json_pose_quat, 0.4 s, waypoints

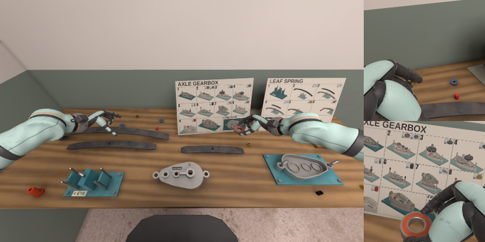R 462 -249 184, 7 61 -79, 99 -12 -1, 23, tips 12 14 105, 12 62 105, 5 38 53. L 469 269 203, 11 -63 -77, -98 -18 0, 61, tips 13 11 103, 13 -89 104, 5 -37 62. Base. Head 0 41. Camera 121 0 589, 69 0 -72, 0 -100 0
{"right": {"position": [0.462, -0.249, 0.184], "rotation": [0.220, -0.710, -0.624, -0.240], "gripper": 0.023, "thumb": [0.012, 0.014, 0.105], "index": [0.012, 0.062, 0.105], "middle": [0.005, 0.038, 0.053]}, "left": {"position": [0.469, 0.269, 0.203], "rotation": [0.219, 0.721, -0.604, 0.261], "gripper": 0.061, "thumb": [0.013, 0.011, 0.103], "index": [0.013, -0.089, 0.104], "middle": [0.005, -0.037, 0.062]}, "base": [0.000, 0.000, 0.000], "head": [0.001, 0.722]}

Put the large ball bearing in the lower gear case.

{"right": {"position": [0.469, -0.270, 0.190], "rotation": [0.214, -0.714, -0.620, -0.247], "gripper": 0.008, "thumb": [0.014, 0.030, 0.102], "index": [0.014, 0.047, 0.102]}, "left": {"thumb": [0.013, 0.010, 0.103], "index": [0.014, -0.089, 0.104]}}
